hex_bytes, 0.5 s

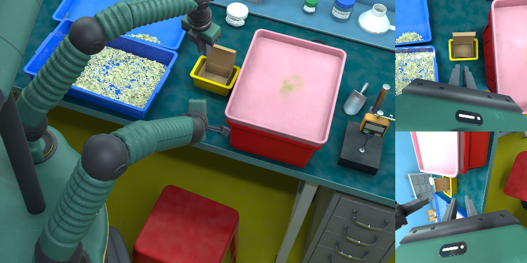R 86 1265 1040, 15 66 73, 2 74 -67, 24. L 91 1222 1259, 14 96 25, 80 4 -60, 11. Base. Camera 1450, 5 79 61, 100 -6 0

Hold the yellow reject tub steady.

7C77A8ADB9EC8BF905C848E37199C98538A86B9E94800800800
